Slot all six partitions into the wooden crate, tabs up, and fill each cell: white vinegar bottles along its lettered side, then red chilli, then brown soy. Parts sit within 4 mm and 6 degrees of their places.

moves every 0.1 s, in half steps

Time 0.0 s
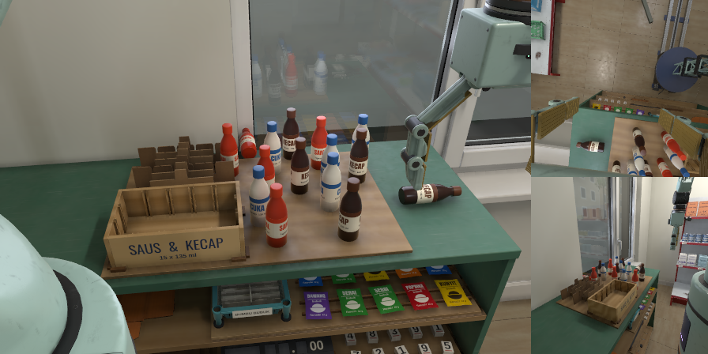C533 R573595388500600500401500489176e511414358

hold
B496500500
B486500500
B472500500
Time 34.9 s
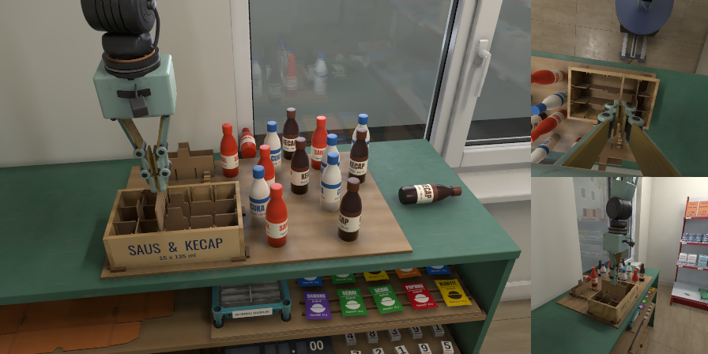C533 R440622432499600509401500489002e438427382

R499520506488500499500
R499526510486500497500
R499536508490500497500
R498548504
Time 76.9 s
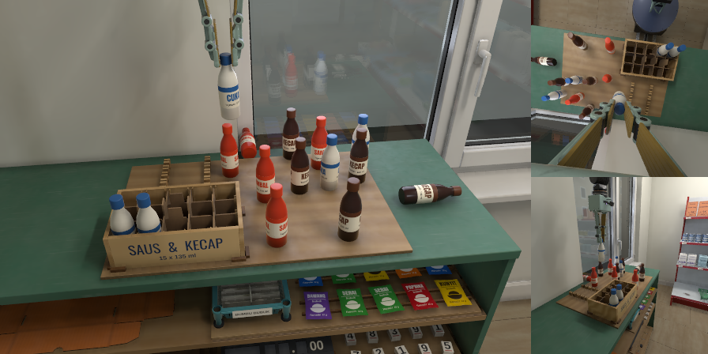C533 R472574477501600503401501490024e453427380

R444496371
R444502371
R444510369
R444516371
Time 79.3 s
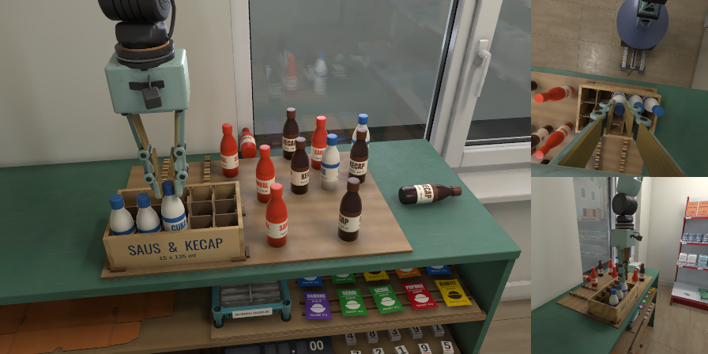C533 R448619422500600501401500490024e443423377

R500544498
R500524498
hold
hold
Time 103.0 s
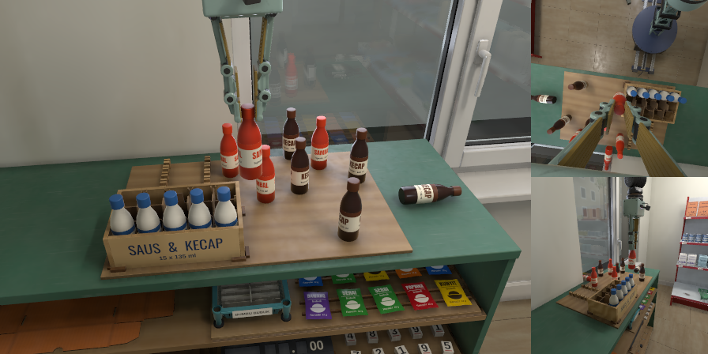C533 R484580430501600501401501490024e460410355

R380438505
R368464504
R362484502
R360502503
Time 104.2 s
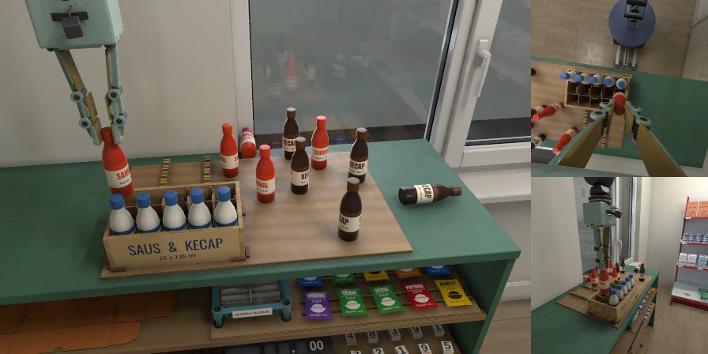C533 R421594432500600500401500489024e425412364

R500516500
hold
hold
hold
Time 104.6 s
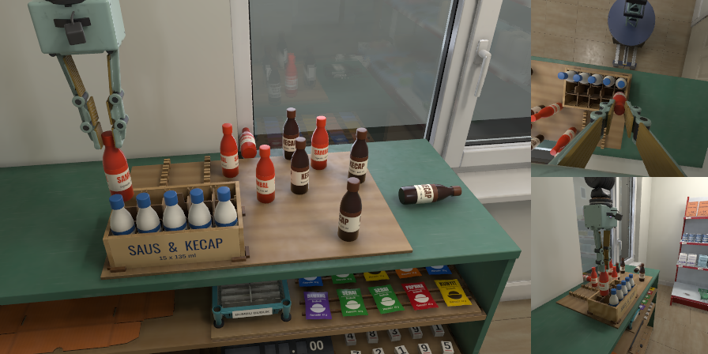C533 R421596432500600500401500489024e425413365

R500516498500500498500
R502532498
R502544500
R502546500
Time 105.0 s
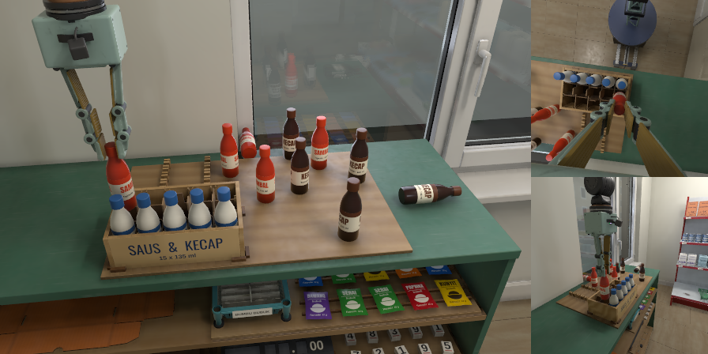C533 R422603432501600500401501489024e424416370

R500550500
R500554500
R500560498
R500566500
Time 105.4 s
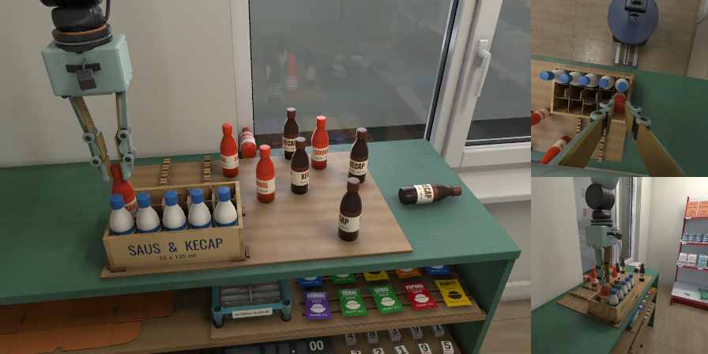C533 R421615432501600500401501489024e424423378

R500560500
R500544500
R500522498
hold
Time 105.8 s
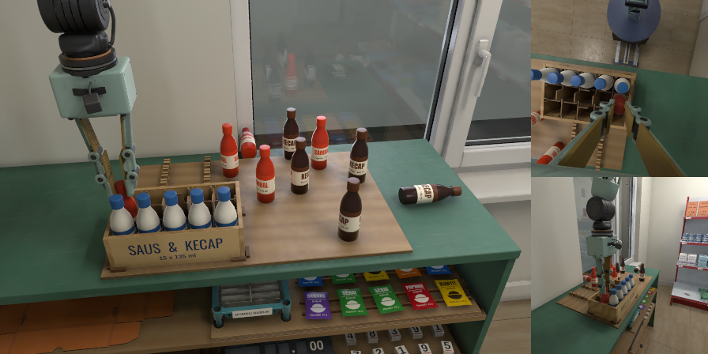C533 R421623432501600500401501489024e424430385

R500500498
hold
R500502500500500500510
R500502500500500500508
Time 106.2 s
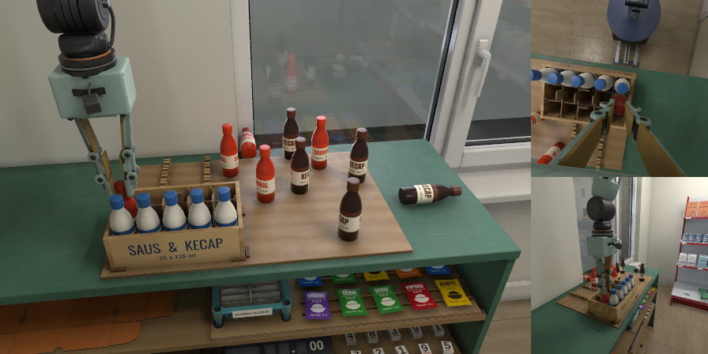C533 R421623431501600500401501489024e423430385

hold
hold
R500496502
R500476502
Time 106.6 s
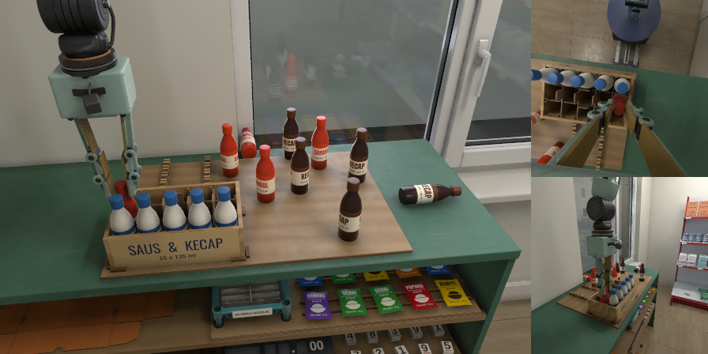C533 R421623432501600500401501489032e424430385

R502454502
R508426503
R521414512500500500510
R555422528
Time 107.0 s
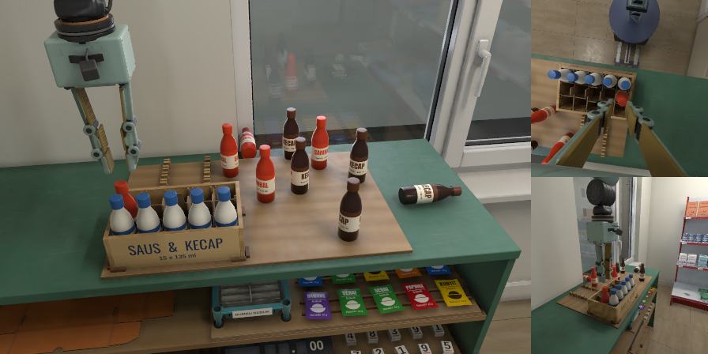C533 R425607433501600501401501489032e425421376

R587444545
R609470561
R617484564
R624490565
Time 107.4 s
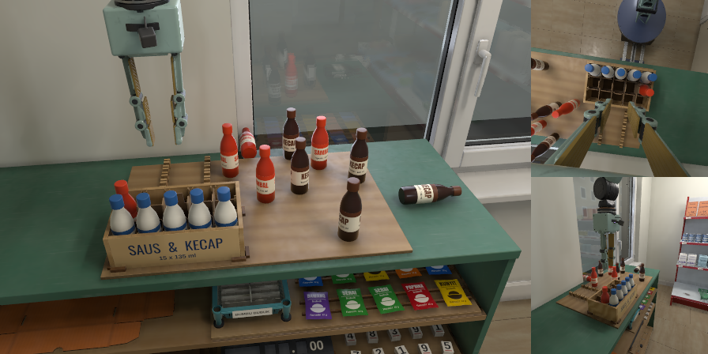C533 R447601445499600500401499489042e439421375

R624492565
R622494566
R621502564
R621512564
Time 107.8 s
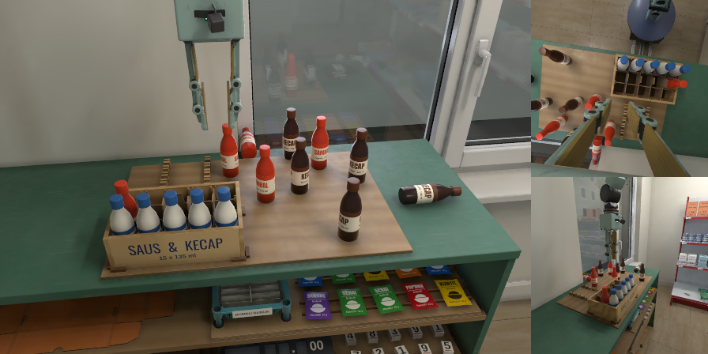C533 R473600459499600499401499489042e454427380

R619524562
R600548554
R579566542
R545568523504500496500
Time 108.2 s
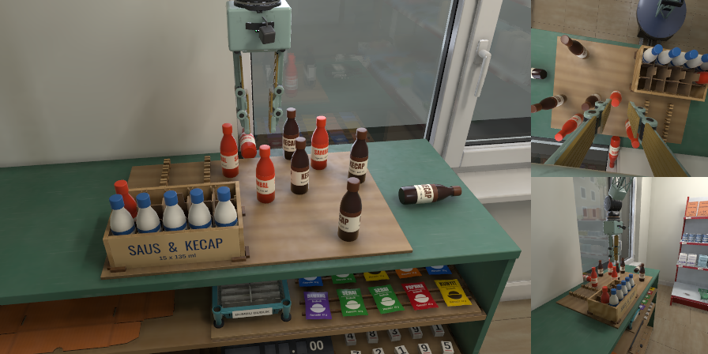C533 R492610469499600498401499489042e467440389

R519554510
R502532502
R500516500
hold
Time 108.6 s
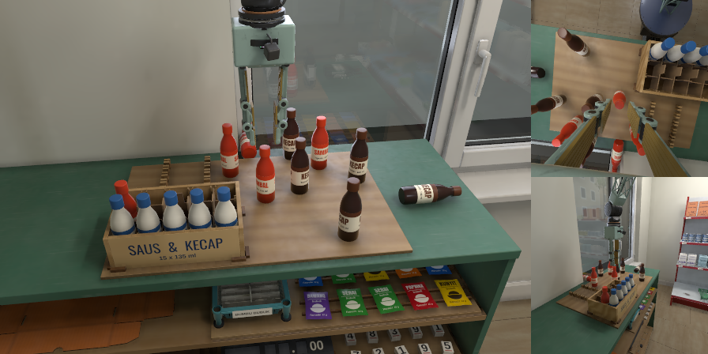C533 R493616469500600500401500489042e469445393

hold
hold
R498520500
R500538500
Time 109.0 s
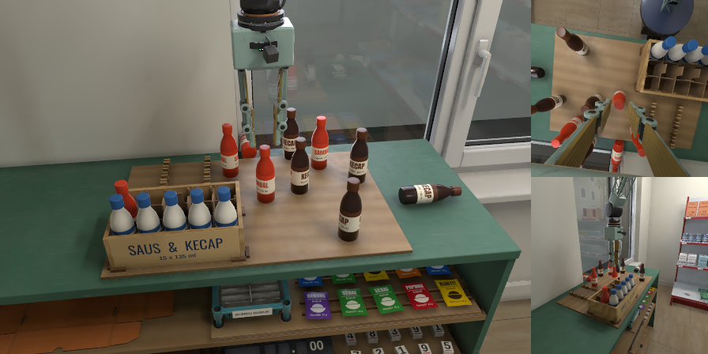C533 R493618469500600500401500489042e469445393

R500548500
R500538500500500500460
R500520498500500500460
R500508500500500500460
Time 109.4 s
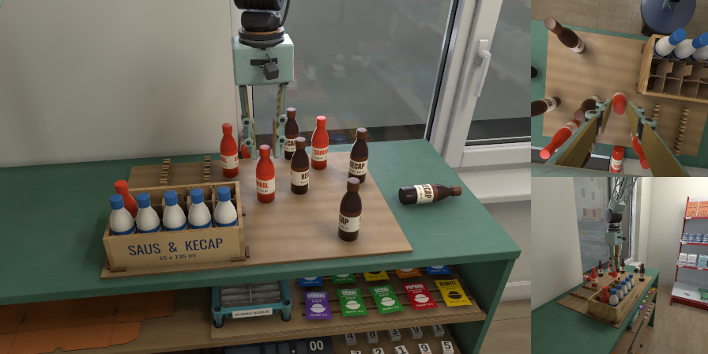C533 R493625469500600499401500489033e470450397

R500498500502500500461
hold
hold
R500496500
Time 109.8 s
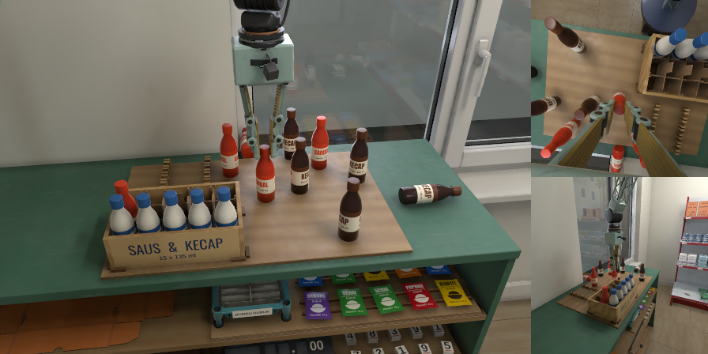C533 R493625469500600500401500489024e470450396

R500480500
R498456498
R491420493
R481396488
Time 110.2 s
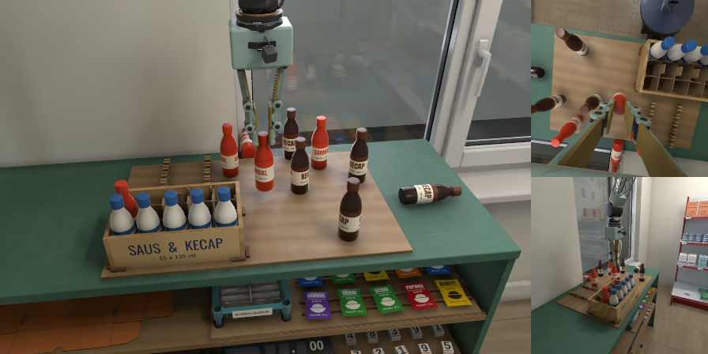C533 R492613468501600501401501489024e468444392

R459388474
R440396464
R421412452
R408426443
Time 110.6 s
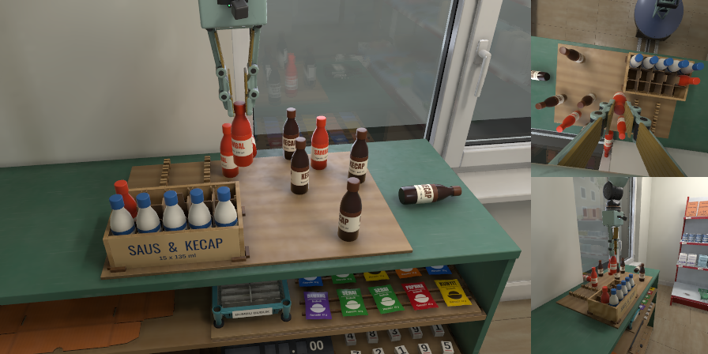C533 R478593460501600502401502490024e458427379

R401444438
R397454436
R393464435
R390474433
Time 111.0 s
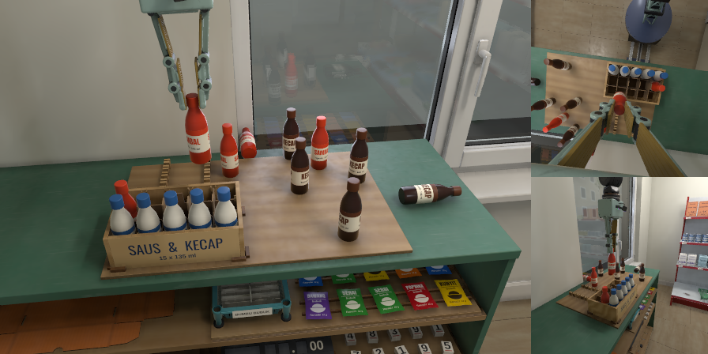C533 R456584447502600502401502489024e445414366

R390488433
R395506435
R414532447
R440554462
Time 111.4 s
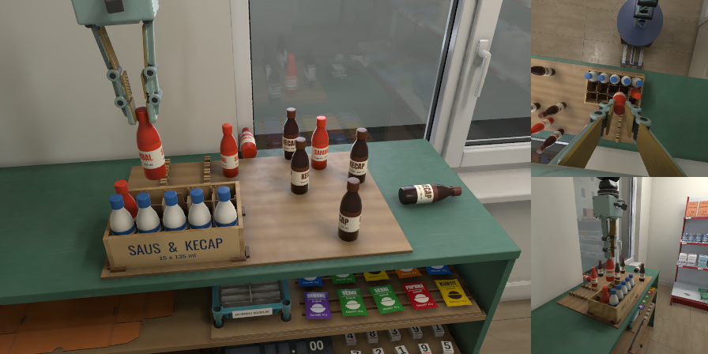C533 R436587435502600502401503489024e433409360

R470558481
R489548493
R500528498
R500512500
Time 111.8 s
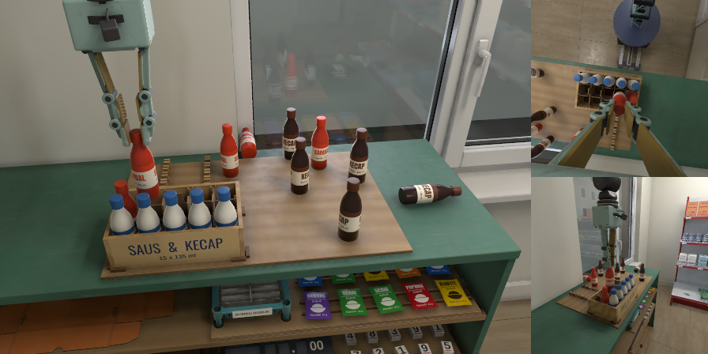C533 R434595433500600500401500489024e432414366

hold
R500500500500500500500
hold
hold
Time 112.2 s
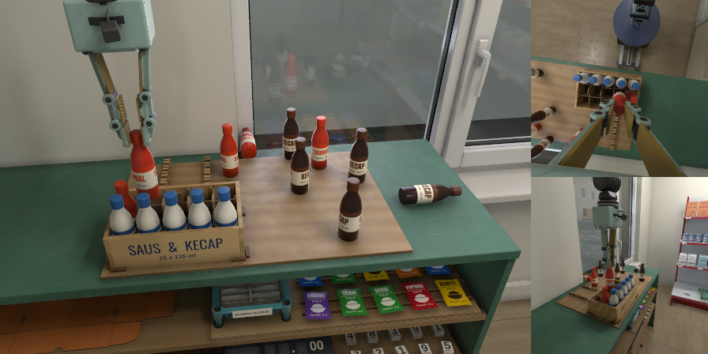C533 R434596433500600500401500489024e432414366

R500516498
R500532496
R500546498
R500546500
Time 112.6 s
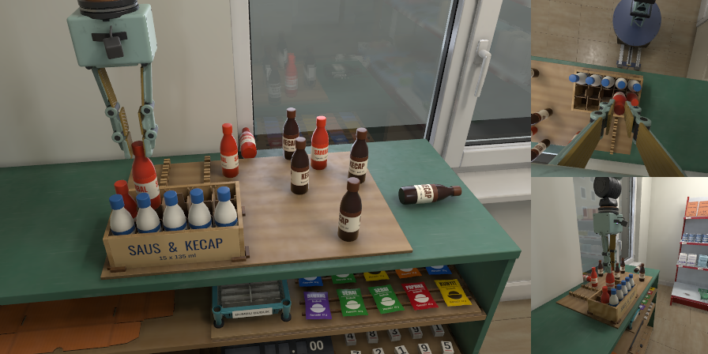C533 R434603433500600500401500489024e432417370

R502550500
R500552500
R500560500
R500566500
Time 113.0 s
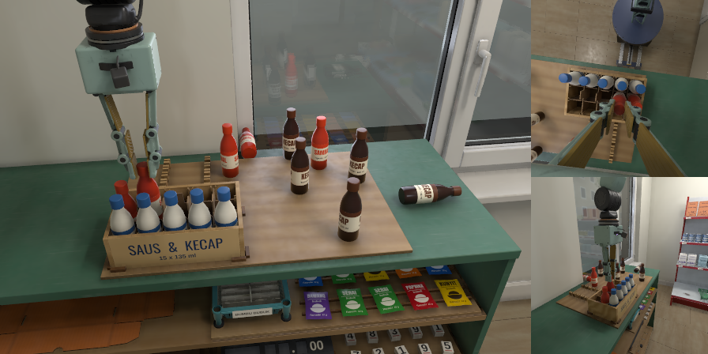C533 R434615433500600500401500489024e433424379

R500560500
R500546498
R500522498
hold
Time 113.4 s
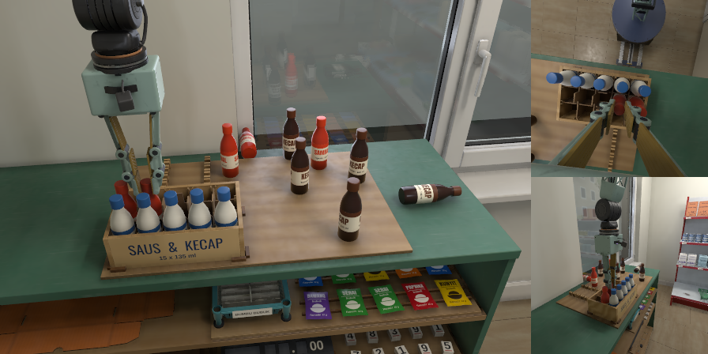C533 R434623433500600500401500489024e433430386

R500502500
hold
R500500500
hold
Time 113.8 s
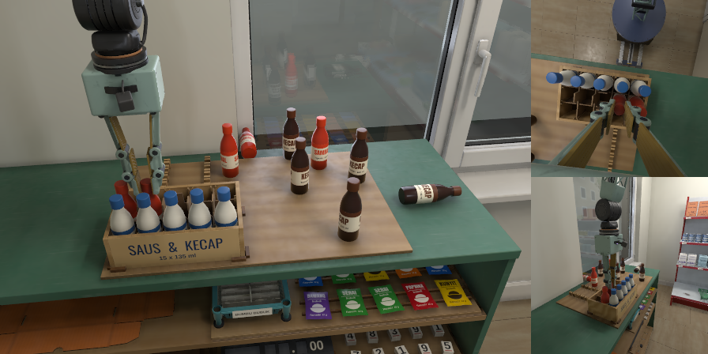C533 R434623433500600500401500489024e433430386

hold
hold
R500500500500500500510
R500500500500500500508
hold
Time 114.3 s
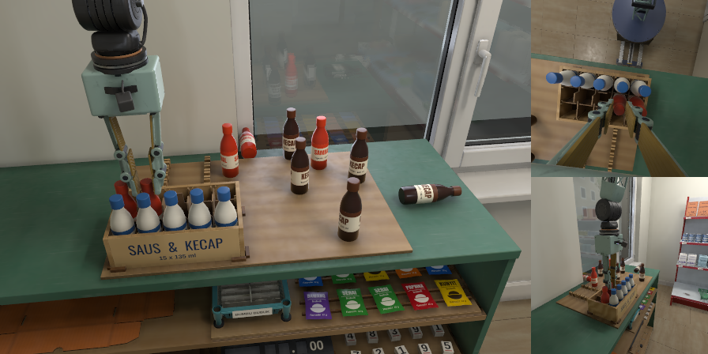C533 R434623433500600500401500489034e433430386

hold
R500498500
R500482502
R502458504
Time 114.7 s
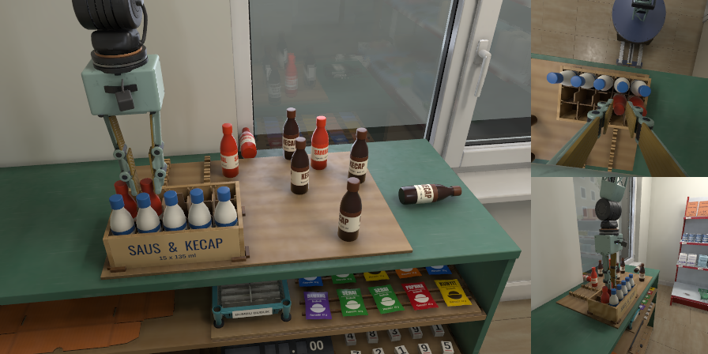C533 R434622433500600500401500489032e433429385

R510426519
R522402540500500500510
R538412572
R553440601
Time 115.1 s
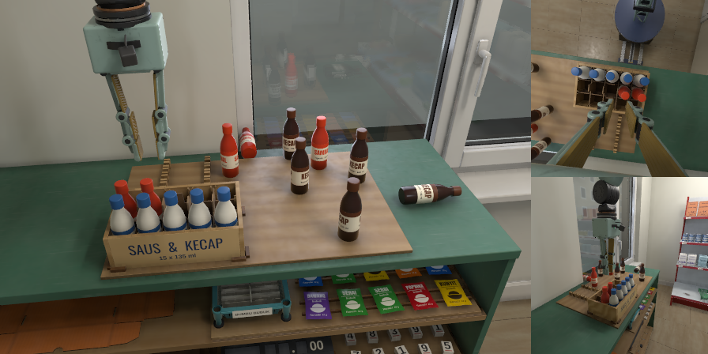C533 R438604441500600501401500489034e435421376

R565468622
R568480628
R568486630
R568492630
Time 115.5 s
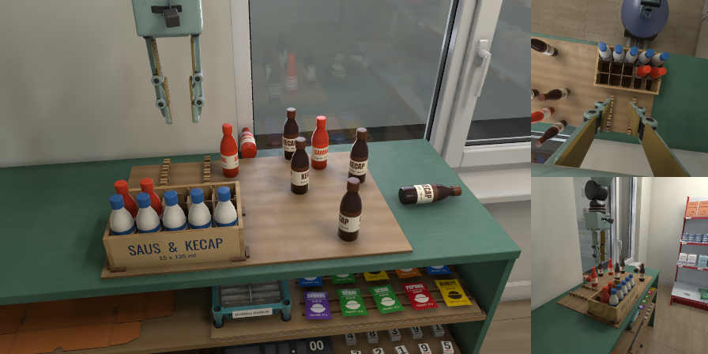C533 R452598467499600499401499489042e443430385

R570504627
R570520627
R560550610
R545574584
